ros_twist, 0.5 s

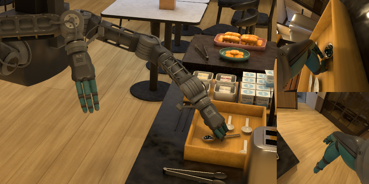R 503 -372 322, 13 11 -99, 61 -79 -1, 96, tips 15 -12 123, 21 106 124, 4 106 125, -13 107 122. L 776 92 12, 42 27 -87, -67 73 -10, 4, tips 18 -31 106, 19 -54 108, 6 -45 63, -10 -43 56. Base. Camera 1144 -1355 903, -40 81 -43, 89 46 2

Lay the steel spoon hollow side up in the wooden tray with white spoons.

right_twist: {linear: {x: 0.000, y: 0.000, z: 0.000}, angular: {x: 0.00, y: 0.00, z: 0.00}}
right_gripper: {position: 0.096}
right_thumb: {thumb_x: 0.000, thumb_y: 0.000, thumb_z: 0.000}
right_index: {index_x: 0.000, index_y: 0.000, index_z: 0.000}
right_middle: {middle_x: 0.000, middle_y: 0.000, middle_z: 0.000}
right_ring: {ring_x: 0.000, ring_y: 0.000, ring_z: 0.000}
left_twist: {linear: {x: 0.001, y: 0.000, z: -0.004}, angular: {x: 0.00, y: 0.00, z: 0.00}}
left_gripper: {position: 0.000}
left_thumb: {thumb_x: 0.000, thumb_y: -0.002, thumb_z: -0.001}
left_index: {index_x: 0.000, index_y: 0.000, index_z: 0.000}
left_middle: {middle_x: 0.000, middle_y: 0.000, middle_z: 0.000}
left_ring: {ring_x: 0.000, ring_y: 0.000, ring_z: 0.000}
cmd_vel: {linear: {x: 0.000, y: 0.000}, angular: {z: 0.000}}
